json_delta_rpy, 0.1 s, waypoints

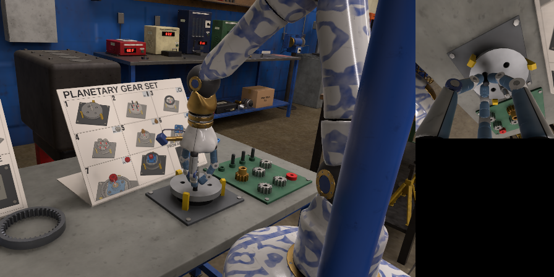R 418 101 68, 6 -2 -100, 76 -64 6, 11, tips 0 -11 147, 13 7 146, -13 7 147. Base. Camera -254 447 444, 83 -46 -33, -46 -88 7

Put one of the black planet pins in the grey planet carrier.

{"arm": {"position": {"x": 9.0, "y": -4.2, "z": 26.8}, "rotation": {"roll": 0.1, "pitch": 0.2, "yaw": 0.1}, "grip": 0.17, "thumb": {"thumb_x": 0.0, "thumb_y": -10.0, "thumb_z": 0.0}, "index": {"index_x": 7.0, "index_y": 4.0, "index_z": 0.0}, "middle": {"middle_x": -7.0, "middle_y": 4.0, "middle_z": 0.0}}, "base": {"forward": -0.1, "left": -0.2, "turn_left": 0.0}}
